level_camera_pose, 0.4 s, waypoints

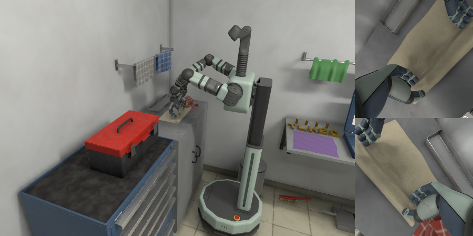R 77 786 1842, 54 82 -20, -77 57 28, 25, tips 13 21 104, 18 58 106, 3 58 105, -10 58 102. L 14 786 1676, 54 82 -21, 77 -58 -29, 24, tips 12 -21 105, 17 -58 105, 3 -58 105, -11 -58 102. Base. Camera 1734, 1 44 90, 100 -2 0
R519697710554582480423557528025t500500500i500500500m500500500r500500500 L504696669554582479577442471024t500500500i500500500m500500500r500500500 B500500500

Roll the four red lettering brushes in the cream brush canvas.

R522699709554582480423558528025t500499501i500501500 L506699668554582479576442471023t500501500
